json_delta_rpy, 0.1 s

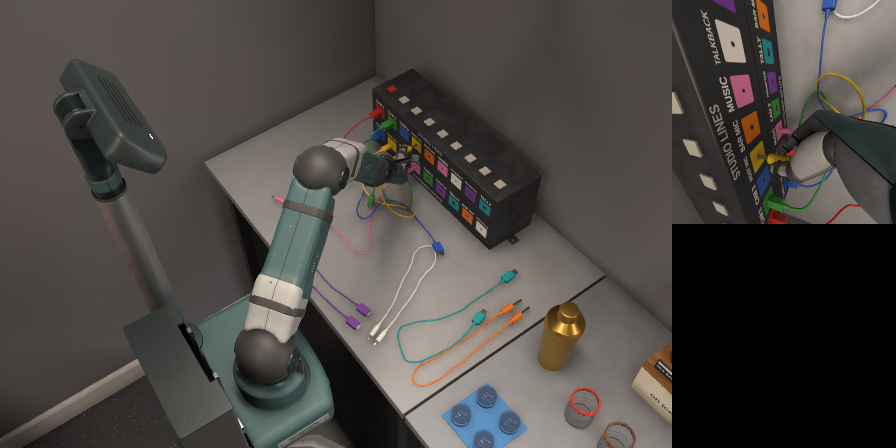R 666 407 138, 75 65 -9, 2 -16 -99, 1, tips 14 37 125, 15 62 126, 7 44 66. Base. Camera -115 -640 1497, 29 55 -78, 84 -54 -6

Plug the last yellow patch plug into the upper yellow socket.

{"arm": {"grip": 0.00}}
